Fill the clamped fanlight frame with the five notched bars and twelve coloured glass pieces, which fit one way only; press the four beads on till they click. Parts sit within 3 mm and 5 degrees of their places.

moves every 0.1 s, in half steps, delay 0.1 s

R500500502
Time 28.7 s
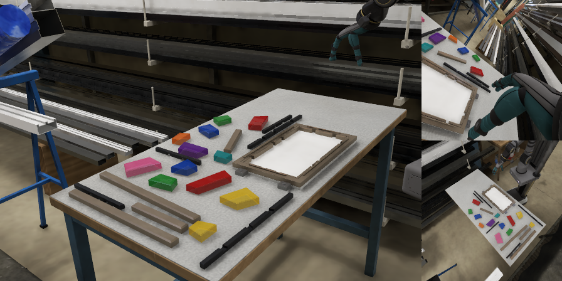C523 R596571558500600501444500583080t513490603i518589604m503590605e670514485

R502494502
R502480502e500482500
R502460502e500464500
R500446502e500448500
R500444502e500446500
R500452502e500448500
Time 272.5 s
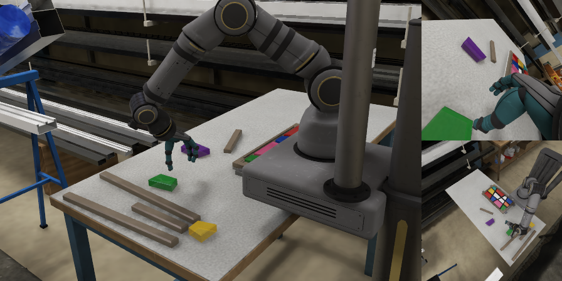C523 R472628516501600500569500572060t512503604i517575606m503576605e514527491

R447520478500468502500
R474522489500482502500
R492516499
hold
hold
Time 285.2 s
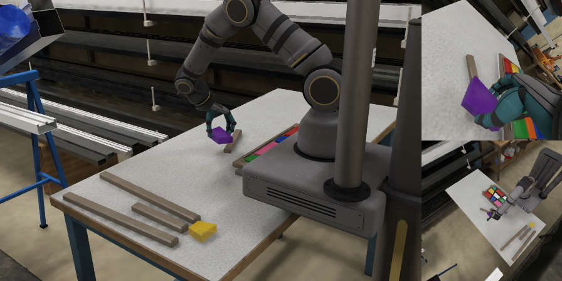C523 R506625563499600501593501536044t513509605i518567605m504566606e522524510

R663498488498578498500
R663498488498578500500
R663498488500578500500
R659498487500578500500
R653498488500574498500
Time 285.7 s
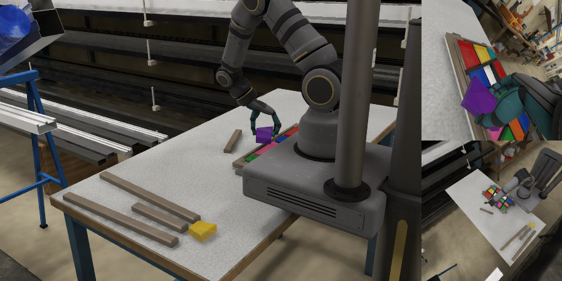C523 R541626561499600500598501479044t513509605i518567605m504566606e532519516

R632502490498564498500
R605506491498550498500
R566512494498532500500
R535514498500516500500
R512510500
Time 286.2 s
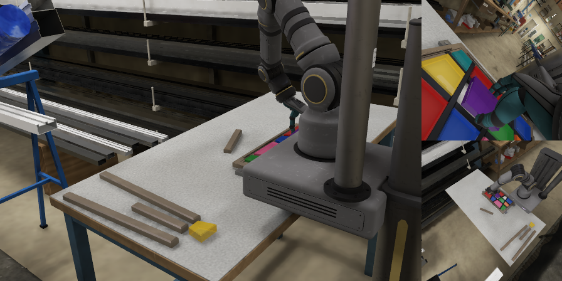C523 R569627558500600500578500437044t513509605i518567605m504566606e541520524

R504504501
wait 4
R498498500
hold
hold
R498506500
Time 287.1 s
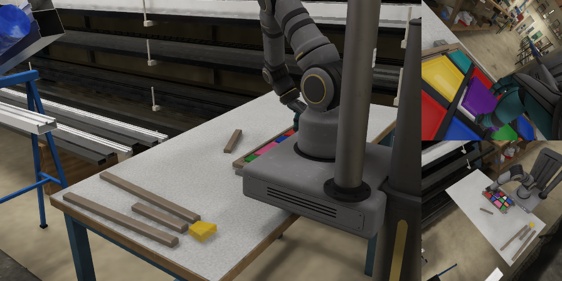C523 R570628558500600500577500437044t513509605i518567605m504566606e541521524

R496514497500502498500
R496520497
R498520500
R500518502
R502516500
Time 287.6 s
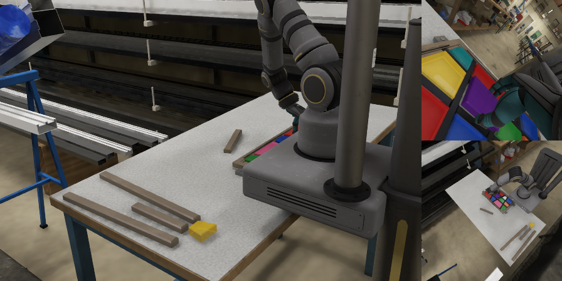C523 R569632558501600500577500436044t513509605i518567605m504566606e539523526

R500514500
R500510500
hold
hold
hold
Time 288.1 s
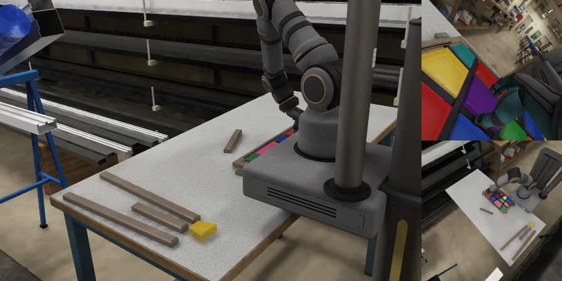C523 R569634558501600500577499436044t514509605i518567605m504566605e539524527

R498504500t501511499i500494499m499496499
R498502500t500504500i500498500m500498500
R498492500t500499500i500501500m500501500
R496478501500498502500t500499500i500501500
R488464500500490500500t500498500i500502500m500502500e510472478
R472460497500478500500t500497500i500504500m500505500
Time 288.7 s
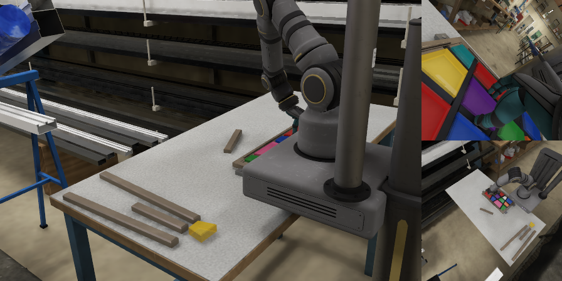C523 R569632558500600500577500437047t514508605i518568605m504567605e539524526

R441472489500456500500i500505500m500506500
R410486481500434500500t499499500m500504500
R382496469500416500500
R365498458500408500500
R359498447500408500500
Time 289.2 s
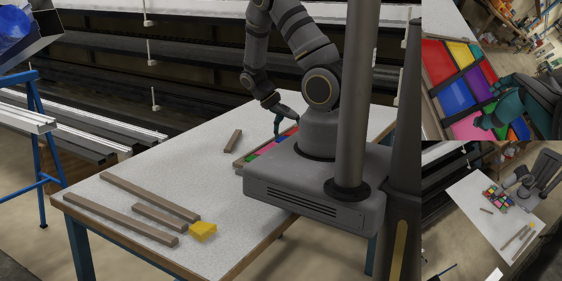C523 R552628554500600501597500474054t513505605i518573605m504573605e536517516

R362500435500412500500
R366500424498416500500
R372500415498418500500
R379500406498420500500
R387500399500420502500e492494444
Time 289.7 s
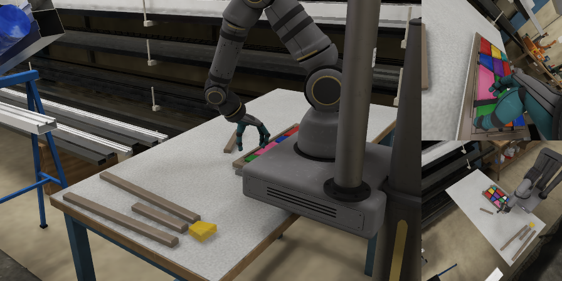C523 R523628539501600500592499538054t513505605i518573605m504573605e529514500

R395500390500422502500
R402500384500422502500
R412500375498422500500
R423500369498420500500
R434498363498418500500
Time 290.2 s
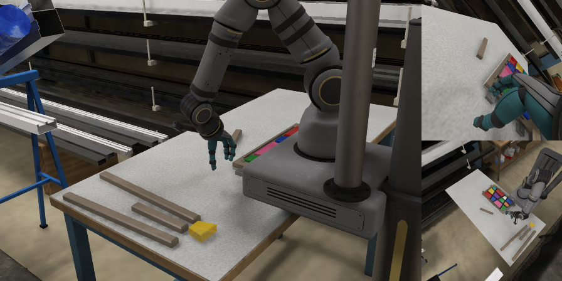C523 R501628514500600500555499583054t513505605i518573605m504573605e528513488

R443498359500416502500
R454500355500414502500
R465500353498410502500
R477500355498404500500
R486500359498402500500
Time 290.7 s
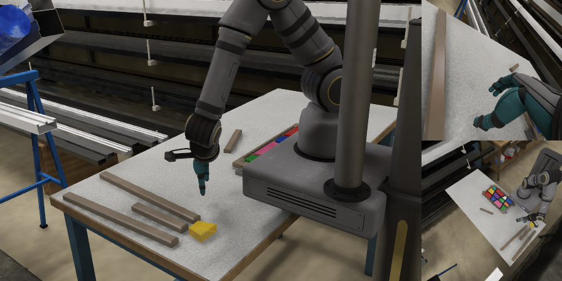C523 R489628479500600500486500599054t513505605i518573605m504573605e530513473

R494500369498402500500
R500500384498406500500
R503504409498418500500
R504512436500436500500
R503520464500460502500
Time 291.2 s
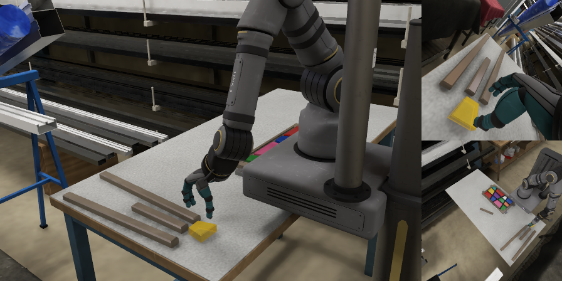C523 R489629455500600501428500570054t513505605i518573605m504573605e533512467

R503522484
R501516496498494500500
hold
hold
hold
